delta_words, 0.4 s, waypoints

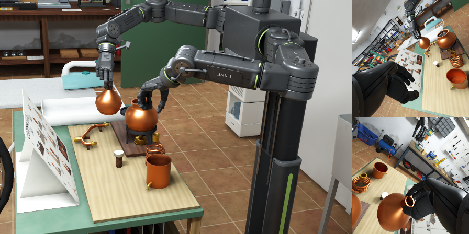R -216 555 1598, -1 100 -1, 5 -1 -100, 16, tips 13 26 104, 21 56 105, 4 54 105, -8 34 48, -18 34 44. L -36 497 1248, -7 100 6, 79 9 -60, 22, tips 13 -22 104, 18 -57 105, 3 -57 105, -11 -57 102, -23 -59 92. Base. Camera 856, 2 39 92, 100 -6 0

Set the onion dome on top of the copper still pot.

R right 80 up 60 away 60 tipaway 0 close 15t503525490i497486496m500488495r499501499l500501499 L right 0 tipaway 0 open 1t500500500l500500500 B500500500
